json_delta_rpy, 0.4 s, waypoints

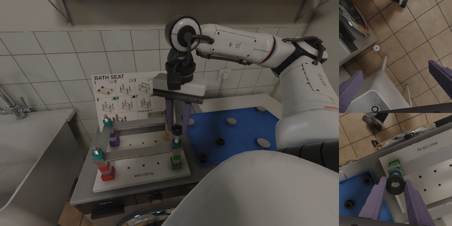R 326 -299 228, 0 0 -100, 91 41 0, 34. L 400 240 286, 0 0 -100, -48 88 0, 128. Base. Head -46 37. Camera 131 -62 520, 56 -57 -60, -72 -70 0

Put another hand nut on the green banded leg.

{"right": {"position": {"x": -0.1, "y": -0.4, "z": -2.1}, "rotation": {"roll": 0.2, "pitch": 0.0, "yaw": -0.2}, "grip": 0.00}, "left": {"position": {"x": 0.1, "y": -0.1, "z": -0.1}}}
